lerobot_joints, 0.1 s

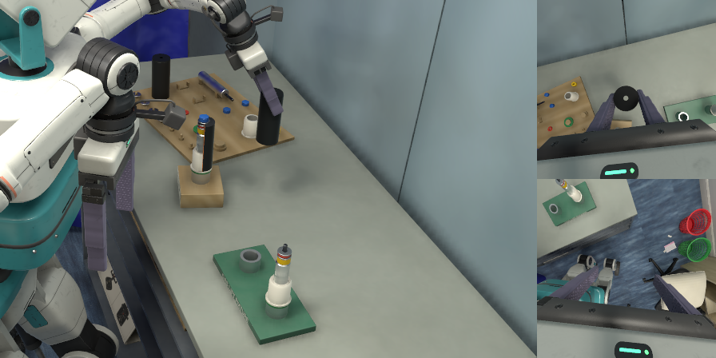R joints 141 62 -97 115 -50 114 -120, 300 -279 1151, 0 0 -100, 0 -100 0, 128. L joints 105 71 -84 120 -102 97 70, 469 369 1038, 41 20 -89, 42 -91 0, 50. Torso joints 330. Base. Camera 557 -1138 1864, -4 83 -56, 99 12 10
{"right_j1.pos": 141.2, "right_j2.pos": 62.3, "right_j3.pos": -96.6, "right_j4.pos": 115.4, "right_j5.pos": -49.9, "right_j6.pos": 113.5, "right_j7.pos": -119.7, "right_grip.pos": 100, "left_j1.pos": 104.9, "left_j2.pos": 71.2, "left_j3.pos": -84.0, "left_j4.pos": 119.7, "left_j5.pos": -102.2, "left_j6.pos": 97.0, "left_j7.pos": 70.5, "left_grip.pos": 39, "t1.pos": 329.7, "forward.pos": 0.0, "left.pos": 0.0, "turn_left.pos": 0.0}

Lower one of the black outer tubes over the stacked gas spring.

{"right_j1.pos": 141.1, "right_j2.pos": 62.5, "right_j3.pos": -96.6, "right_j4.pos": 115.7, "right_j5.pos": -50.1, "right_j6.pos": 113.3, "right_j7.pos": -119.7, "right_grip.pos": 100, "left_j1.pos": 104.0, "left_j2.pos": 59.8, "left_j3.pos": -82.1, "left_j4.pos": 118.0, "left_j5.pos": -101.2, "left_j6.pos": 100.4, "left_j7.pos": 79.3, "left_grip.pos": 31, "t1.pos": 331.3, "forward.pos": 0.0, "left.pos": 0.0, "turn_left.pos": 0.0}
